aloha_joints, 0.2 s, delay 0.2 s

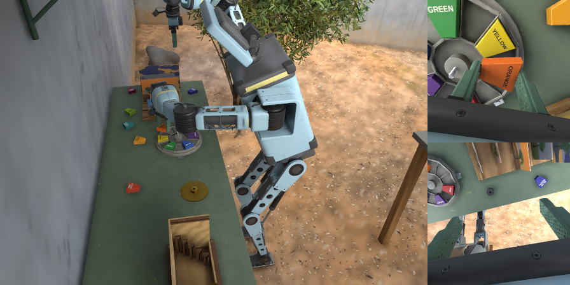R joints 10 134 32 96 135 -97 27, 406 -360 406, 0 0 -100, 0 -100 0, 110. L joints 110 -2 -94 73 -91 86 -59, 492 -78 78, 0 -1 -100, 72 -70 1, 49. Torso joints 446. Base. Camera 400 1376 1071, -8 -79 -61, -99 11 -1
[1.920, -0.032, -1.636, 1.273, -1.587, 1.492, -1.036, 0.44, 0.172, 2.345, 0.567, 1.681, 2.354, -1.692, 0.473, 1.00, 0.446, 0.000, 0.000, 0.000]

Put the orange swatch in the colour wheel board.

[1.888, -0.124, -1.655, 1.248, -1.602, 1.474, -1.201, 0.34, 0.173, 2.345, 0.568, 1.682, 2.355, -1.692, 0.474, 1.00, 0.446, 0.000, 0.000, 0.000]
